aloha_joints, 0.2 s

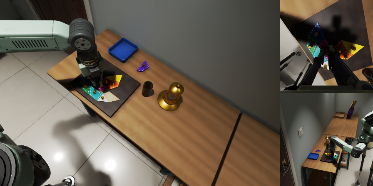R joints -62 107 81 126 71 87 -107, 601 -27 57, 0 0 -100, 67 -75 0, 10. Torso joints 558. Base. Camera 304 -237 603, 48 2 -88, 23 -97 10
[-1.079, 1.873, 1.411, 2.196, 1.232, 1.520, -1.863, 0.09, 0.558, 0.000, 0.000, 0.000]

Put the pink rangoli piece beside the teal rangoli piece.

[-1.078, 1.870, 1.416, 2.199, 1.238, 1.515, -1.866, 0.05, 0.558, 0.000, 0.000, 0.000]
